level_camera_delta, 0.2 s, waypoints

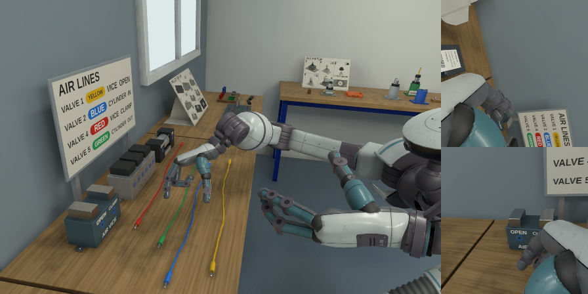R -80 508 764, -8 78 -62, -99 0 13, 69, tips 22 -5 153, 22 113 154, 8 54 93. L 155 265 462, -41 -16 90, 85 -43 31, 119, tips 21 13 152, 30 -130 154, 6 -130 154. Base. Camera 657, 2 41 91, 100 -5 0

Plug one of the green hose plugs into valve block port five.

R474538504500500502487t500510500i500490499m500500500 L500500500 B500500500
